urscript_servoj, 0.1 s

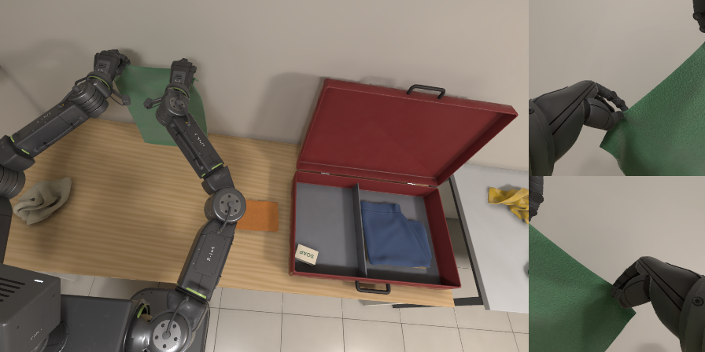R joints 91 19 -69 65 18 -49 57, 787 -100 1307, 73 1 -68, 68 2 73, 0, tips 14 41 100, 13 53 105, 3 51 105, -10 45 102, -23 47 92. L joints 97 18 -79 63 21 -49 65, 787 82 1307, 73 -1 -68, -68 1 -73, 0, tips 14 -42 101, 25 -46 105, 2 -48 106, -11 -41 102, -23 -43 92. Torso joints 787. Base. Camera 120 -328 1965, 45 -7 -89, 7 -99 12
servoj([1.5935, 0.3397, -1.2040, 1.1270, 0.3217, -0.8562, 0.9998]) # right
rq_move(255) # right
set_thumb([0.014, 0.041, 0.100]) # right
set_index([0.013, 0.053, 0.105]) # right
set_middle([0.003, 0.051, 0.105]) # right
set_ring([-0.010, 0.045, 0.102]) # right
set_little([-0.023, 0.047, 0.092]) # right
servoj([1.6858, 0.3143, -1.3808, 1.0972, 0.3671, -0.8477, 1.1407]) # left
rq_move(255) # left
set_thumb([0.014, -0.042, 0.101]) # left
set_index([0.025, -0.046, 0.105]) # left
set_middle([0.002, -0.048, 0.106]) # left
set_ring([-0.011, -0.041, 0.102]) # left
set_little([-0.023, -0.043, 0.092]) # left
set_torso([0.787])
set_base([0.000, 0.000, 0.0000])

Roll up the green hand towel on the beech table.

servoj([1.5817, 0.3538, -1.2054, 1.1605, 0.3303, -0.8801, 1.0000]) # right
set_thumb([0.016, 0.058, 0.090]) # right
set_index([0.016, 0.033, 0.098]) # right
set_middle([0.003, 0.042, 0.101]) # right
servoj([1.6756, 0.3287, -1.3809, 1.1330, 0.3749, -0.8719, 1.1442]) # left
set_thumb([0.016, -0.062, 0.089]) # left
set_index([0.017, -0.031, 0.098]) # left
set_middle([0.004, -0.037, 0.101]) # left
